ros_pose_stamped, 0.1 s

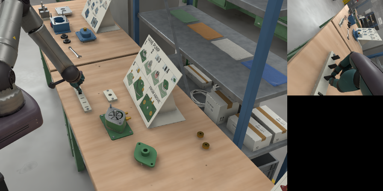R 515 218 44, 34 -6 -94, 41 91 10, 0, tips 15 38 125, 16 56 126, 6 44 74, -10 40 66, -22 39 59. Base. Camera -226 -866 927, 61 53 -59, 66 -75 1
pose: {position: {x: 0.5150, y: 0.2181, z: 0.0439}, orientation: {x: 0.216, y: 0.960, z: 0.011, w: 0.175}}
gripper: {position: 0.0000}
thumb: {thumb_x: 0.0150, thumb_y: 0.0383, thumb_z: 0.1248}
index: {index_x: 0.0162, index_y: 0.0557, index_z: 0.1259}
middle: {middle_x: 0.0061, middle_y: 0.0435, middle_z: 0.0742}
ring: {ring_x: -0.0097, ring_y: 0.0399, ring_z: 0.0657}
little: {little_x: -0.0217, little_y: 0.0390, little_z: 0.0592}
base: {forward: 0.0000, left: 0.0000, turn_left: 0.000}

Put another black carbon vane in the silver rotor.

pose: {position: {x: 0.5151, y: 0.2182, z: 0.0456}, orientation: {x: 0.216, y: 0.960, z: 0.011, w: 0.175}}
thumb: {thumb_x: 0.0150, thumb_y: 0.0422, thumb_z: 0.1247}
index: {index_x: 0.0169, index_y: 0.0512, index_z: 0.1257}
middle: {middle_x: 0.0060, middle_y: 0.0435, middle_z: 0.0743}
ring: {ring_x: -0.0098, ring_y: 0.0400, ring_z: 0.0657}
little: {little_x: -0.0215, little_y: 0.0389, little_z: 0.0592}
base: {forward: 0.0000, left: 0.0002, turn_left: 0.000}
